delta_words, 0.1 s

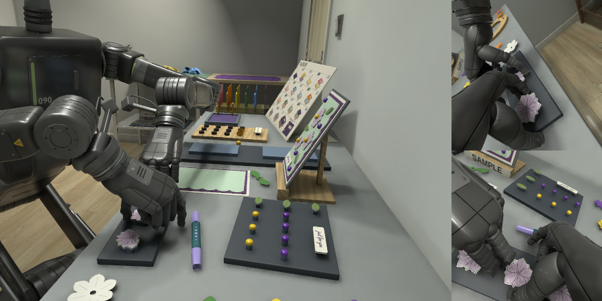R -118 303 509, -5 94 34, 100 7 -3, 56, tips 16 -2 124, 15 94 125, 6 44 75, -10 41 66, -22 39 60. L -135 301 595, 0 100 -6, 13 6 99, 67, tips 15 -6 125, 24 -88 125, 6 -87 125, -10 -40 66, -22 -39 59. Base. Camera 325, 1 32 95, 100 -3 0

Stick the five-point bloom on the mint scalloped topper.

R right 2 up 2 close 1t499501500i500500500m500500500r500500500l500501500 L down 7 away 2 tipaway 1 close 1t500499500i500500500m500503501r500500500l500500500 B500500500
